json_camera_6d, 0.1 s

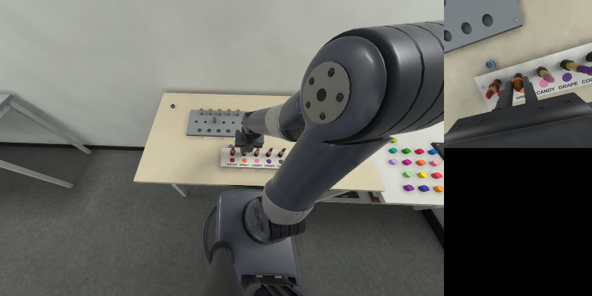R 108 8 684, 0 41 91, 100 3 -2, 23. Base. Camera 664, 0 -50 -87
{"arm": {"position": [0.108, 0.008, 0.684], "rotation": [0.040, -0.910, 0.413, 0.999, 0.035, -0.021], "gripper": 0.023}, "base": [0.000, 0.000, 0.000]}

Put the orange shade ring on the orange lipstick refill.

{"arm": {"position": [0.109, 0.015, 0.695], "rotation": [0.039, -0.910, 0.412, 0.999, 0.034, -0.020], "gripper": 0.000}, "base": [0.000, 0.000, 0.000]}
